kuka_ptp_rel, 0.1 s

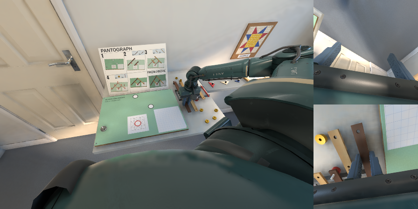R joints 88 82 -115 102 -96 64 -134, 365 -453 27, -1 0 -100, 40 91 -1, 19. L joints 125 69 -105 100 -75 105 -149, 415 379 329, 0 0 -100, 0 100 0, 110. Torso joints 449. Base. Head -35 49. Camera 94 -44 534, 54 -37 -75, -57 -82 0

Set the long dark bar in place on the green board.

R: PTP_REL {A1 1.19, A2 1.07, A3 1.33, A4 1.77, A5 0.13, A6 2.59, A7 0.50}
R: GRIP(0.0)
L: PTP_REL {A1 -0.02, A2 -0.04, A3 -0.01, A4 -0.05, A5 0.00, A6 -0.01, A7 -0.02}
